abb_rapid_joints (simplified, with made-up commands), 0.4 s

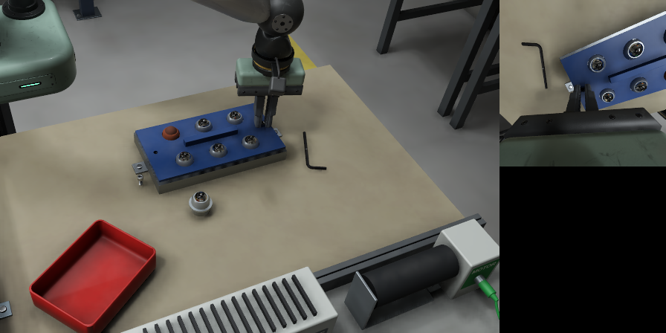R joints -24 55 45 73 -39 68 -92, 459 475 46, 0 0 -100, -29 -96 0, 8. Torso joints 481. Camera 1154 51 751, -60 36 -71, 42 90 9
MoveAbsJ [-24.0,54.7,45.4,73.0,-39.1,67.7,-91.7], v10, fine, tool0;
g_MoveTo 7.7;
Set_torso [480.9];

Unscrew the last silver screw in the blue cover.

MoveAbsJ [-20.2,58.5,54.3,73.2,-47.3,71.0,-132.4], v100, fine, tool0;
g_MoveTo 0.4;
Set_torso [482.1];
